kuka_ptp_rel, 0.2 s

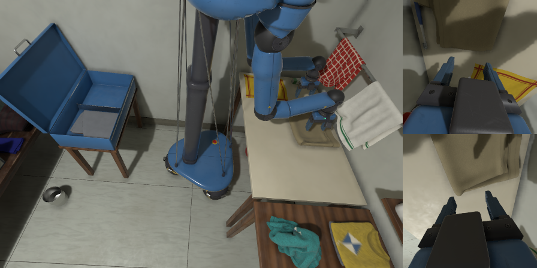R joints -11 11 96 -2 -98 -79, 532 -135 418, 17 0 -99, 99 -1 17, 70. L joints -14 12 95 -2 -98 -78, 534 115 420, 17 0 -98, -98 1 -17, 70. Torso joints 763. Base. Camera -146 -814 1215, 6 58 -81, 99 3 10

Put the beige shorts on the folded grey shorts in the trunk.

R: PTP_REL {A1 0.23, A2 -0.66, A3 2.60, A4 0.67, A5 -6.26, A6 -0.12}
L: PTP_REL {A1 0.33, A2 -0.66, A3 2.57, A4 1.20, A5 -6.30, A6 -0.01}
